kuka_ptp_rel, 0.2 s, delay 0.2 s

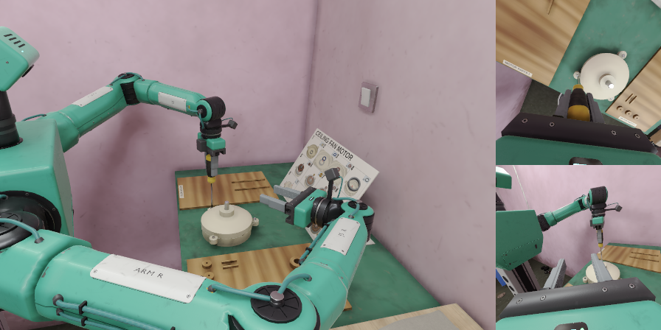R joints 89 48 -97 80 0 82 -97, 591 -163 263, -42 91 -3, 91 42 0, 50. L joints 108 40 -102 105 -76 87 -111, 562 167 195, -1 0 -100, 9 -100 0, 29. Torso joints 623. Base. Camera 207 -744 651, 43 80 -41, 88 -47 2

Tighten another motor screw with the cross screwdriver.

R: PTP_REL {A1 -0.10, A2 0.01, A3 -0.03, A4 0.02, A5 -0.04, A6 -0.02, A7 -0.12}
L: PTP_REL {A1 1.59, A2 -0.07, A3 -2.26, A4 0.18, A5 0.71, A6 -1.87, A7 22.82}
L: GRIP(18.9)
SET_torso({t1 1.4})
